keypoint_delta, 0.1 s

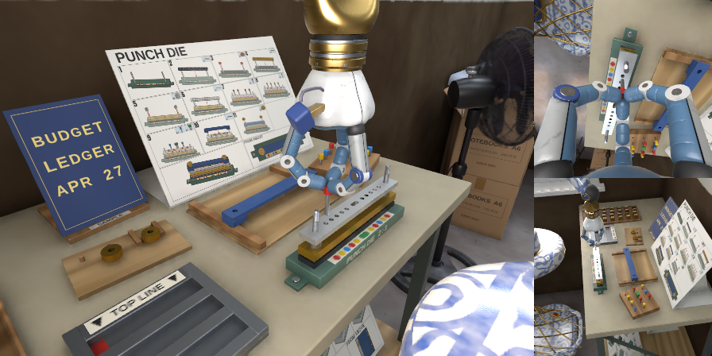R 75 206 383, 0 100 0, -49 0 87, 5, tips 0 -11 132, 9 5 132, -9 5 132. Base. Camera 1126, -1 44 90, 100 2 0

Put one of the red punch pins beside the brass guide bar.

R500503500497500504502500496t500502499i495497497m504497497 B500500500
